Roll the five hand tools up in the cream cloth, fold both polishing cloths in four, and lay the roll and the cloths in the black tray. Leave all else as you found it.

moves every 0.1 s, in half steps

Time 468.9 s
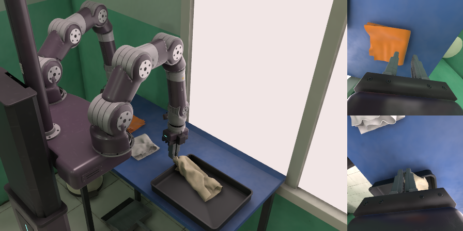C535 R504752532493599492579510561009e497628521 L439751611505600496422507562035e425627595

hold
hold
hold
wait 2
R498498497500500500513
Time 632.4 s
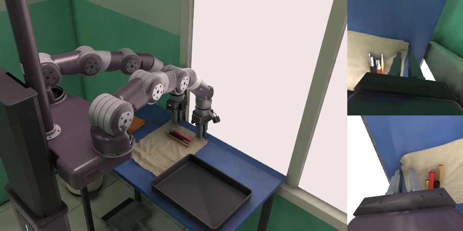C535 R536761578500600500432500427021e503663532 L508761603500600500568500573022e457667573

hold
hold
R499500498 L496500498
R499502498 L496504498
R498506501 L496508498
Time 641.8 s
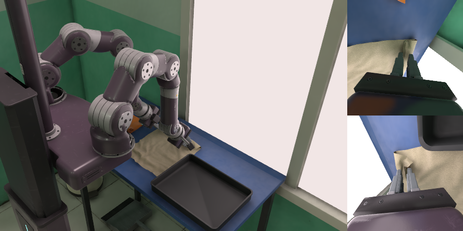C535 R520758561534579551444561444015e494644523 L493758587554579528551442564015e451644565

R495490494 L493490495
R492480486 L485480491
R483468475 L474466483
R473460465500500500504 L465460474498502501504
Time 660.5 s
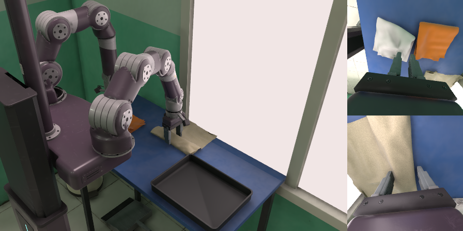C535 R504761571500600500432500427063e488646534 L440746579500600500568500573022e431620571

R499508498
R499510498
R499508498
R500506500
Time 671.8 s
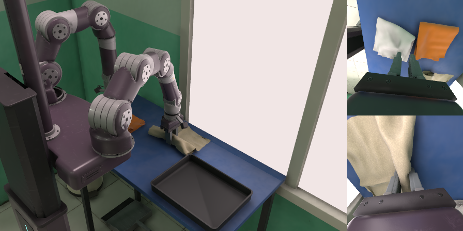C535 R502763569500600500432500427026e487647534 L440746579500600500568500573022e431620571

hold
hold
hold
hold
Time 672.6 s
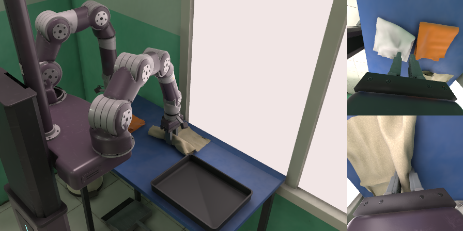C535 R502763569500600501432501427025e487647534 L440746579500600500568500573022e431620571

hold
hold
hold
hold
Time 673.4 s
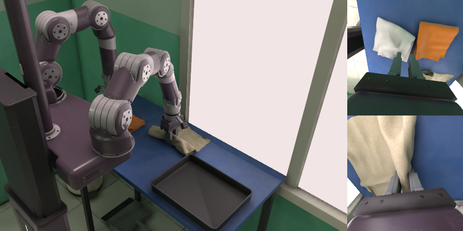C535 R502763569500600501432501427025e487647534 L440746579500600500568500573022e431620571

hold
R496504495
R496500495
R498494494497500500500
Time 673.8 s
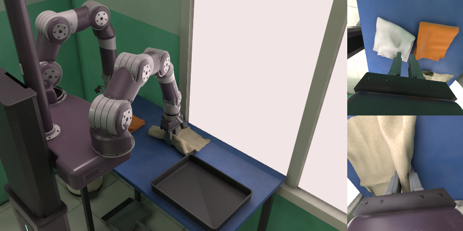C535 R502763569500600501432501427025e487647534 L440746579500600500568500573022e431620571

R497488492
R496484495
R498482497
R498484497
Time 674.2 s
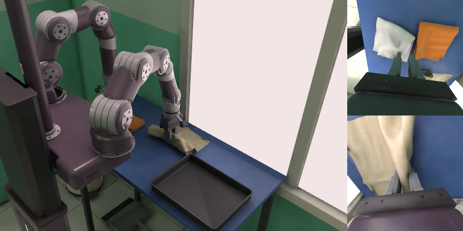C535 R502760568500600499432500427025e486645534 L440746579500600500568500573022e431620571

R499488498
hold
hold
hold
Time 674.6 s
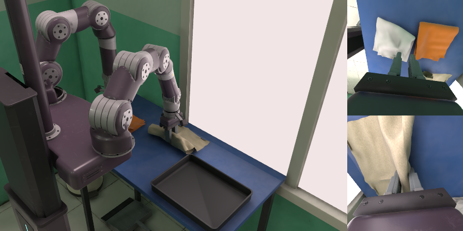C535 R502759568500600499432500427024e486644534 L440746579500600500568500573022e431620571

hold
hold
hold
hold
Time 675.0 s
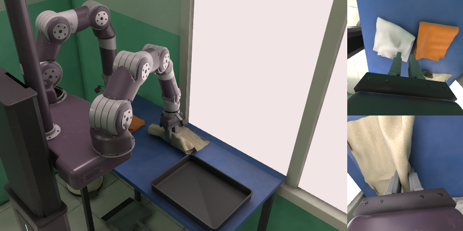C535 R502759568500600499432500427024e486644534 L440746579500600500568500573022e431620571

hold
hold
hold
hold
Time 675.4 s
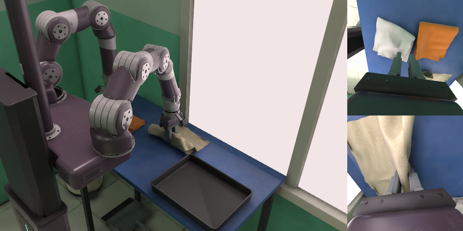C535 R502759568500600499432500427024e486644534 L440746579500600500568500573022e431620571

hold
hold
hold
hold
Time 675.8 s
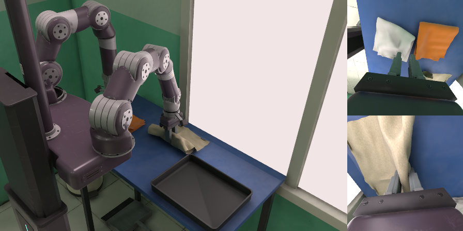C535 R502759568500600499432500427024e486644534 L440746579500600500568500573022e431620571

hold
hold
hold
R500496497
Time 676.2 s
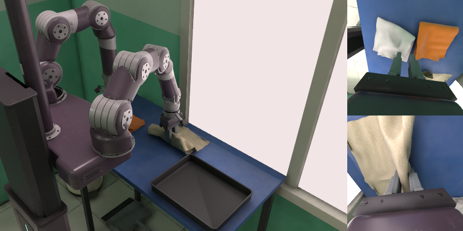C535 R502759568500600499432500427024e486644534 L440746579500600500568500573022e431620571

hold
hold
hold
hold
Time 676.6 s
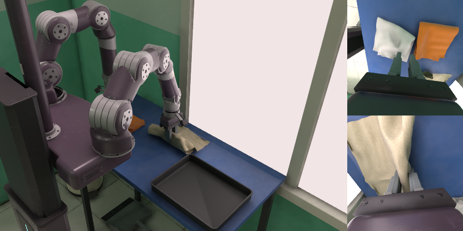C535 R502759568500600499432500427024e486644534 L440746579500600500568500573022e431620571

hold
hold
hold
hold
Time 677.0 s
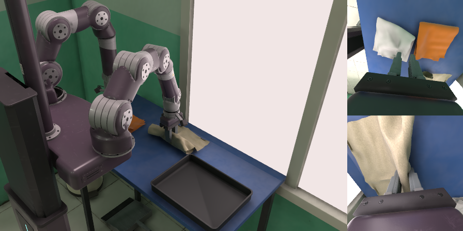C535 R502759568500600499432500427024e486644534 L440746579500600500568500573022e431620571

hold
hold
R498498497500500500490
R499498498500500500490
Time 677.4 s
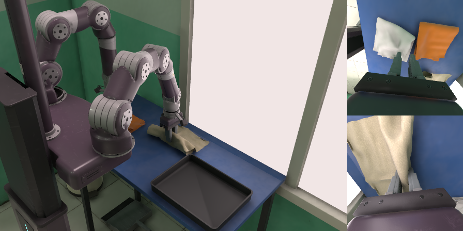C535 R502759568500600499432500427021e486644534 L440746579500600500568500573022e431620571

R499498498500500500490
hold
hold
hold
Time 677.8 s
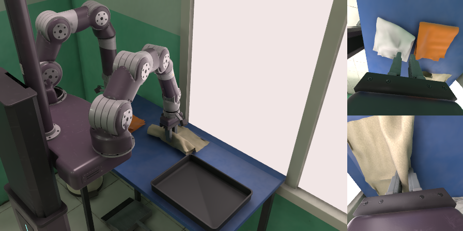C535 R502759568500600499432500427021e486644534 L440746579500600500568500573022e431620571

hold
hold
hold
hold
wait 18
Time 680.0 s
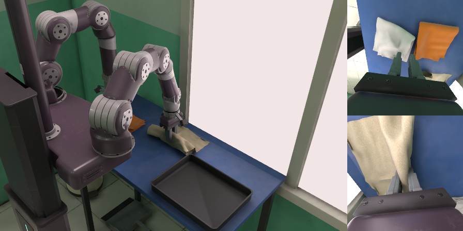C535 R502759568500600499432500427021e486644534 L440746579500600500568500573022e431620571

R499496498
R498490497
R496480495
R493464491
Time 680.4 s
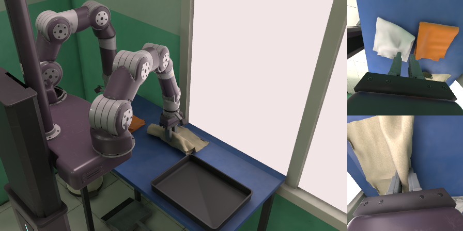C535 R501758568500600499432500427021e486642534 L440746579500600500568500573022e431620571

R487450487
R479444476
R471442469501500502500
R466444463
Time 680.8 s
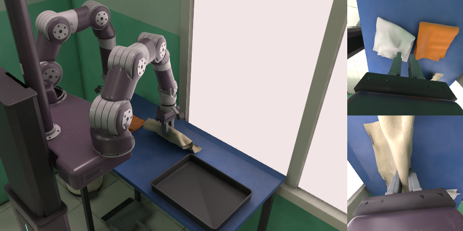C535 R497747563500600500432500427021e483630530 L440746579500600500568500573022e431620571

R464446460
R460450458
R460454458
R458460456
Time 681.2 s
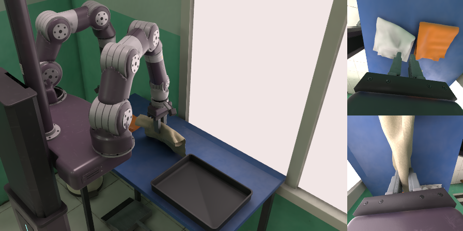C535 R489736555500600501432501427021e478618524 L440746579500600500568500573022e431620571

R455464452
R452470451
R451476450
R449480448
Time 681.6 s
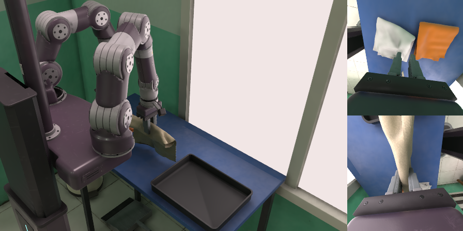C535 R479730545500600500432500427021e471609517 L440746579500600500568500573022e431620571

R456486453
R484504482498500501500
R514526515
R533538535
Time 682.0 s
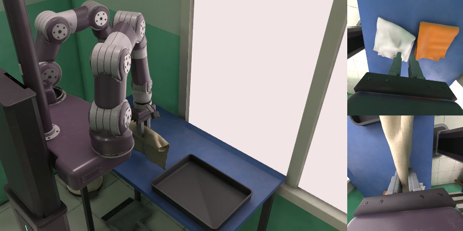C535 R475732541500600499432499427021e469610517 L440746579500600500568500573022e431620571

R539540540
R538540539
R537542537
R534544537
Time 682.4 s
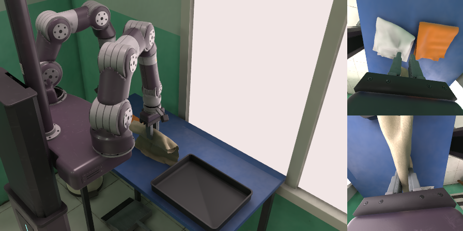C535 R483742550499600499432499427021e476620525 L440746579500600500568500573022e431620571

R536546536
R537546537
R536546536
R531542534
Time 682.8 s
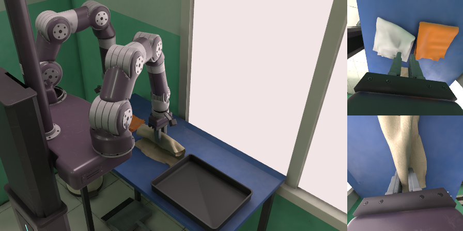C535 R491752558499600499432499427021e481632530 L440746579500600500568500573022e431620571

R525534526
R516524518
R509514508
R502504503
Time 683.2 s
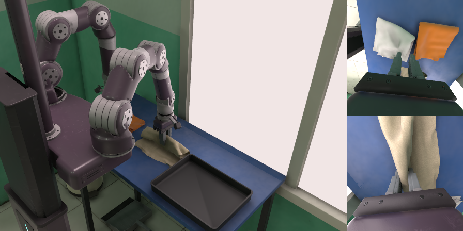C535 R495759562500600499432499427021e484640533 L440746579500600500568500573022e431620571

R500498500
hold
hold
hold
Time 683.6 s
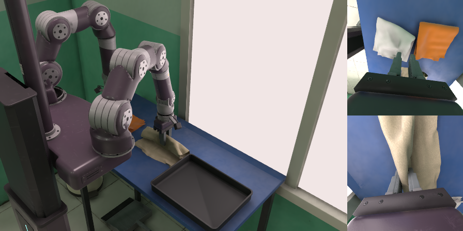C535 R495759562500600500432499427021e484640533 L440746579500600500568500573022e431620571

hold
R500498500
hold
hold
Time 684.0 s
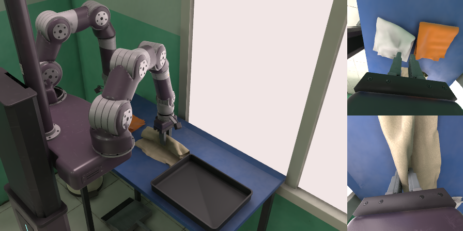C535 R495759563500600500432499427021e484640533 L440746579500600500568500573022e431620571

R500498497
hold
hold
hold
hold
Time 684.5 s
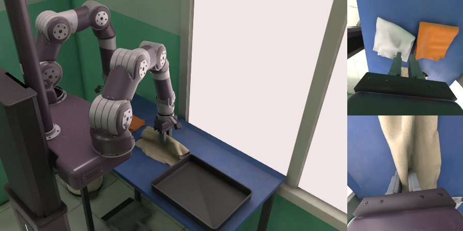C535 R496759563500600500432499427021e484640533 L440746579500600500568500573022e431620571

hold
hold
hold
hold
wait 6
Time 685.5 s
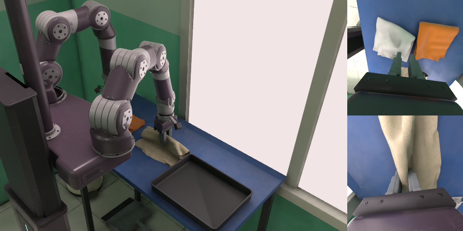C535 R496759563500600500432499427021e484640533 L440746579500600500568500573022e431620571

hold
hold
hold
hold
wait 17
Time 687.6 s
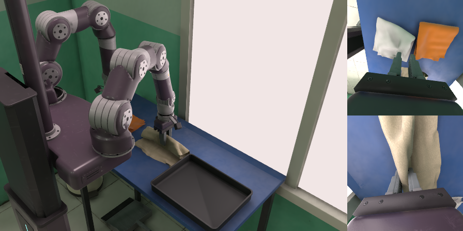C535 R496759563500600500432499427021e484640533 L440746579500600500568500573022e431620571

hold
hold
hold
hold
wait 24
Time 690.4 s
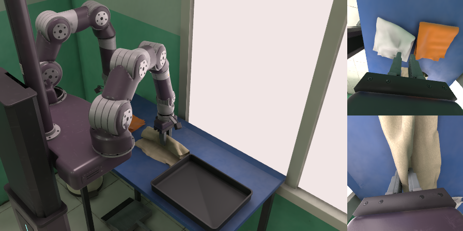C535 R496759563500600500432499427021e484640533 L440746579500600500568500573022e431620571

hold
hold
hold
hold
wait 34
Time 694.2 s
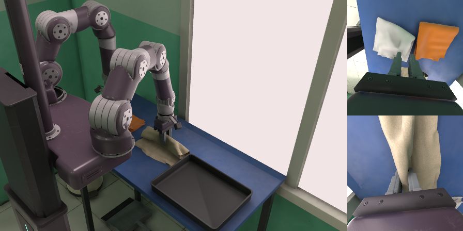C535 R496759563500600500432499427021e484640533 L440746579500600500568500573022e431620571

R500498500
R500500500
R501502502
R504502502502500499500
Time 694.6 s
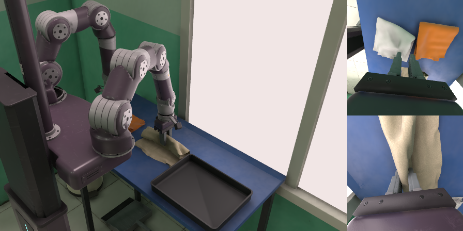C535 R496760563500600499432499427021e484641533 L440746579500600500568500573022e431620571

R504502502
R501502502
hold
hold
hold
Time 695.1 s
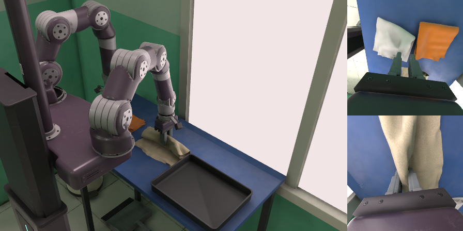C535 R496760563500600500432500427021e484641533 L440746579500600500568500573022e431620571

R499496498500500500500
hold
hold
hold
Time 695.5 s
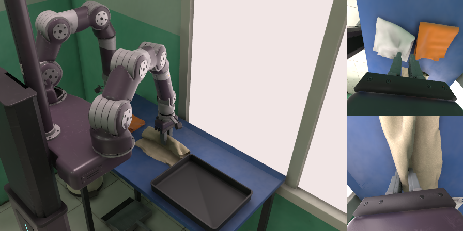C535 R496760563500600499432499427021e484641533 L440746579500600500568500573022e431620571

hold
R499496498
hold
hold
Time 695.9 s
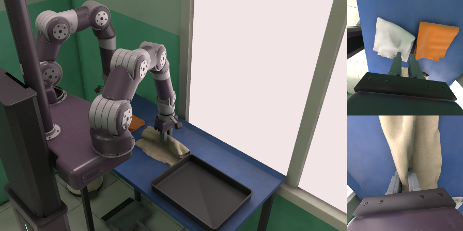C535 R496759563500600499432499427021e484641533 L440746579500600500568500573022e431620571

hold
R499500498500500500510
R499500498500500500507
hold
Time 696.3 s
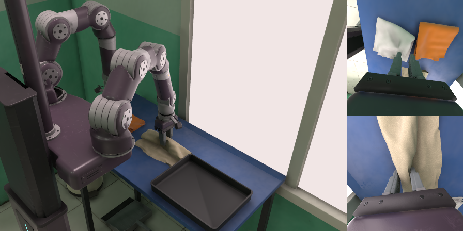C535 R496760564500600499432499427028e484641533 L440746579500600500568500573022e431620571

R500498497
R500498497500500500506
hold
hold
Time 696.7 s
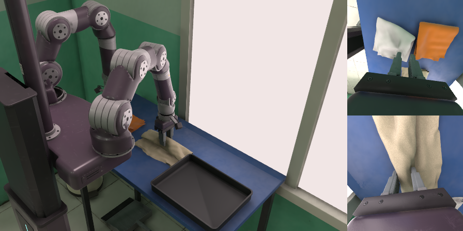C535 R496760563500600499432499427034e484641533 L440746579500600500568500573022e431620571

hold
R499498498500500500506
hold
hold
hold
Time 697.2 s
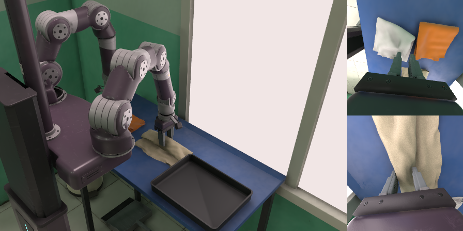C535 R496760563500600499432499427040e484641533 L440746579500600500568500573022e431620571

R502496499502500499500
R503490500
R501476502502500499500
R501464502502500499503
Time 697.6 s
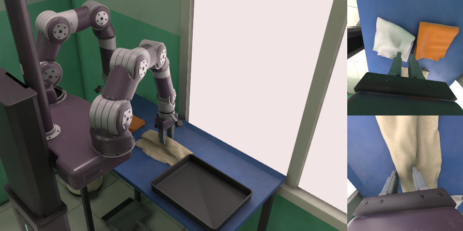C535 R497756564500600500432501427040e484639533 L440746579500600500568500573022e431620571

R502460499
R502460499
R500468500
R500480500
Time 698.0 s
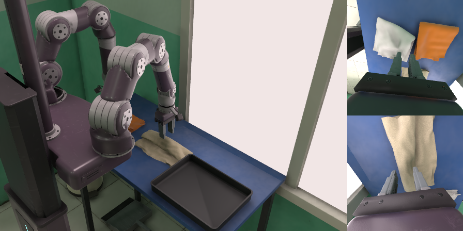C535 R497749564501600501432501427043e483632531 L440746579500600500568500573022e431620571

R500490500
hold
hold
hold
R499498488503500500497 L507500492
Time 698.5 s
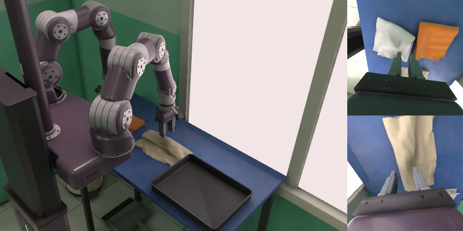C535 R497748564501600500432501427043e483632531 L440746579500600500568500573022e431620571

R497498480501500502493 L516502485
R494500464 L530504474
R495500451500500500495 L543506467
R494500444 L550508463
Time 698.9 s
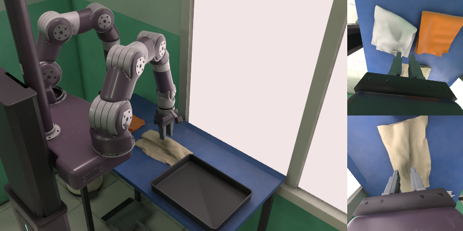C535 R496748557500600501432501427031e484629528 L446747574500600500568500573022e436621567

R493500442500500500495 L552508459
R492502441 L552510459
R493508442 L552514459
R492516445 L550518461
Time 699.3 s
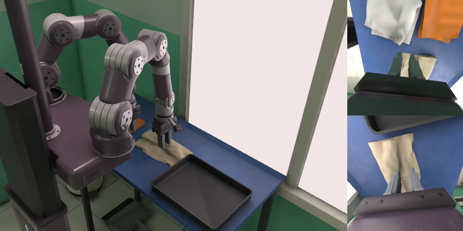C535 R495750545500600501432501427026e485627524 L458750566500600501568500573022e444624559

R493524449 L545524460
R496532460 L537532466499500498500
R495538471498502501497 L527538473
R496532485 L516534485
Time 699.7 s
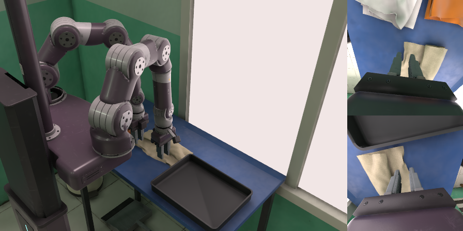C535 R494757536499600501431500427023e487631523 L466757559499600500568500573022e450632554

R499522496 L506522495
L499510498
R497500500
hold
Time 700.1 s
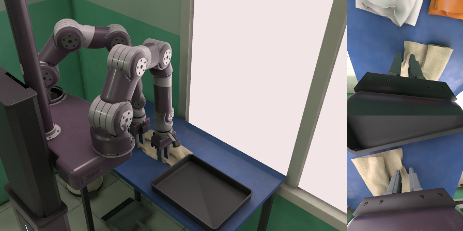C535 R494760536499600501431500427023e488634523 L467760558500600500568500573022e451635554

hold
R500502500 L500502500
R500506500499498498500 L501506502
R500512500 L501512502
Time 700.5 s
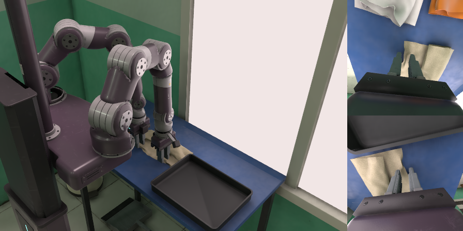C535 R494761536500600500432500427023e488635524 L467761558500600500568500573022e452636554

R501514502 L501516502
R500512500e498516497 L500514503e505510503
R500508500 L498508501
hold
